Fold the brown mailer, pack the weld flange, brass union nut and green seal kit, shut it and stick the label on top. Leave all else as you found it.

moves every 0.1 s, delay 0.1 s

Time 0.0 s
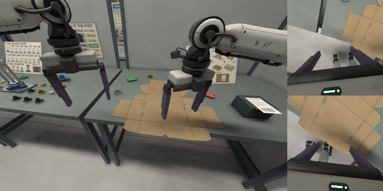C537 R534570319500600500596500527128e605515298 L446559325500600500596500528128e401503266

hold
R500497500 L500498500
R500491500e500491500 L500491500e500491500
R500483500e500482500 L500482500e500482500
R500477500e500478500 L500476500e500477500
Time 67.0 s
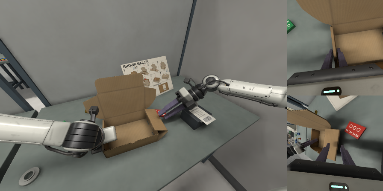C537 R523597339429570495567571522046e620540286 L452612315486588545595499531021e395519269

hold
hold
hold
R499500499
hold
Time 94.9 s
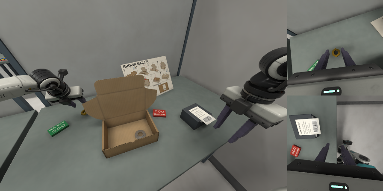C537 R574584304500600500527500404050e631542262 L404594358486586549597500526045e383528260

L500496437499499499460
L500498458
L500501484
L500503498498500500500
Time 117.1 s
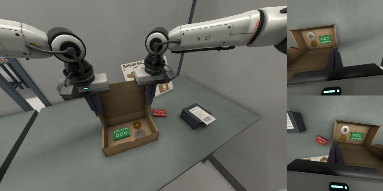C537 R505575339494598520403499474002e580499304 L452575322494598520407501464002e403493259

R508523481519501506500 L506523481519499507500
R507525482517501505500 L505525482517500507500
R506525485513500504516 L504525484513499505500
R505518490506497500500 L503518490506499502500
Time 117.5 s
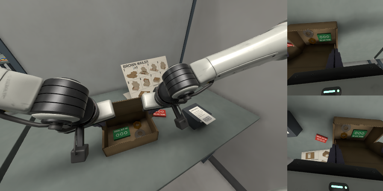C536 R507583332483583553403495476002e587497300 L455583315483583553407505463002e410484254

R504510495499496496500
hold
R502505496494499497500
R503495496495498497500e506493492 L501507497
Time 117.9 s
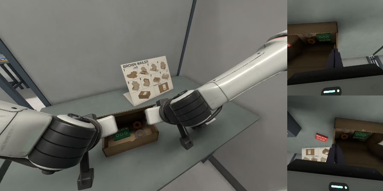C537 R508586329481578560404498472017e586499301 L456586313481577561407506463002e416483257

R504486492495497496500
R505480488494498496500
R508478488492499498522e518492482
R518482495486501506500e545511476
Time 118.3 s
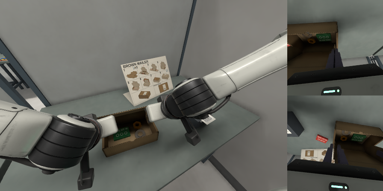C537 R510581325483583554405500469018e589495297 L456586313480577561407506463002e416483257

R527488502480503514500e568539472
R529491505476503519500e567559473
R519491503470503524500e549565480
R508490501465504528500e530552486
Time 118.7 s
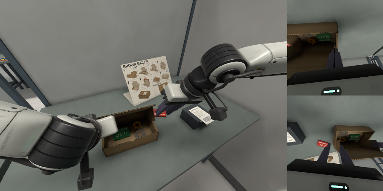C537 R519575325468589531406475475040e613509285 L456586313480577561407506463002e415483257

R502490501463505529500e516536492 L500507498
R499489501462505530500e507525498
R499489500462505530500
R499488500463505530500
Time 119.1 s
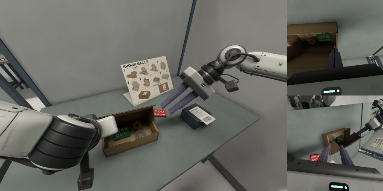C537 R521570325431572489427432507040e622527281 L456586313481577561407506463002e416483257

R498488500463505530500
R494488500464505529500
R480490495470504524500
R466492490479503518500
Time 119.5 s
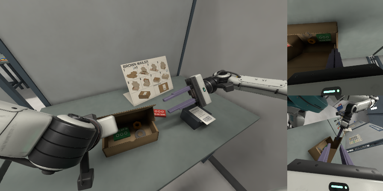C537 R520565325408522468464423553040e621534284 L456586313480577561407506463002e416483257

R461496488489502509500e489503515
R466499489496501502460e491496511
R479500493500500500500e494496507
R492500498e498500502 Le498502501
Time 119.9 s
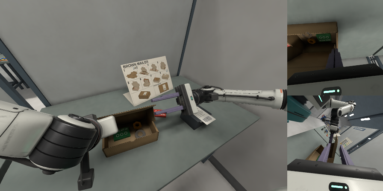C537 R506564321405500469478431569040e617536290 L456586313480577561407506463002e416483257

hold
R500500500
hold
hold
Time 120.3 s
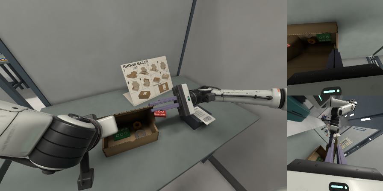C537 R504563320405500469478430568012e617536291 L456586313481577561407506463002e416483257

hold
hold
L499505498495502501516
L498504497494504502500
hold
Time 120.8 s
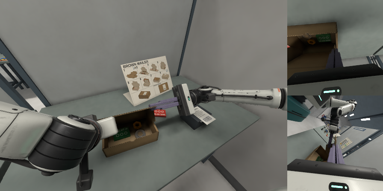C537 R504563320405500469478430568002e617536291 L456586313481577561407505464002e416482256

L500503497495501500500
L501494496495501500500
L502486491494502500500
L504479487494502499500
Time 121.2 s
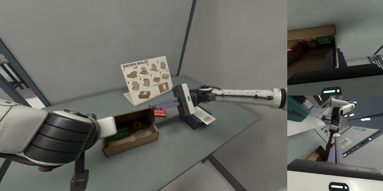C537 R504563320405500469478430568002e617536291 L456585310481581556405501468018e415482255

L502477485494501498500
L486482483496500499500
R500501500501500500500 L471485483497501500500e467500466
R501504497510500503500 L475470487496509502500e459506461
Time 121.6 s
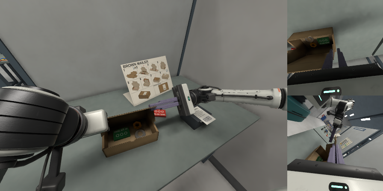C537 R504563320405500469478430568002e617536291 L452576303484585551405500469018e407479246

R502508495522500507500 L491453495493518504500e460515470
R502513493534500512500 L515457508489528506500e482513498
R502517493544500515500 L537472519486537507540e508507527
R502519495549500517500 L552486525485541508540e525505546
